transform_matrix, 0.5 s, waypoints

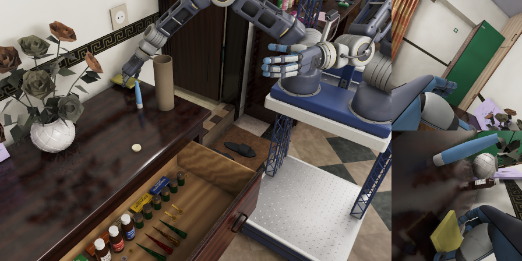R 531 -725 978, -2 -42 -91, 100 -2 -1, 37, tips 13 5 105, 13 72 105, 5 37 58, -8 34 52. L 657 -88 1344, 34 -94 -5, -94 -33 -8, 81, tips 13 10 103, 18 -89 104, 3 -89 105, -11 -90 102. Camera 1315 179 1697, -62 -45 -64, -59 81 0
right matrix: 0.012 1.000 -0.019 0.531 0.909 -0.018 -0.416 -0.725 -0.416 -0.012 -0.909 0.978; gripper: 0.037; thumb: 0.013 0.005 0.105; index: 0.013 0.072 0.105; middle: 0.005 0.037 0.058; ring: -0.008 0.034 0.052
left matrix: -0.059 -0.939 0.338 0.657 -0.074 -0.333 -0.940 -0.088 0.996 -0.080 -0.050 1.344; gripper: 0.081; thumb: 0.013 0.010 0.103; index: 0.018 -0.089 0.104; middle: 0.003 -0.089 0.105; ring: -0.011 -0.090 0.102

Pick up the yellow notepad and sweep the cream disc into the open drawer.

right matrix: -0.160 0.985 -0.063 0.570 0.913 0.123 -0.388 -0.675 -0.375 -0.120 -0.919 1.076; gripper: 0.022; thumb: 0.013 0.027 0.102; index: 0.014 0.050 0.103; middle: 0.005 0.037 0.054; ring: -0.008 0.035 0.049
left matrix: -0.060 -0.939 0.337 0.657 -0.073 -0.333 -0.940 -0.087 0.996 -0.081 -0.048 1.344
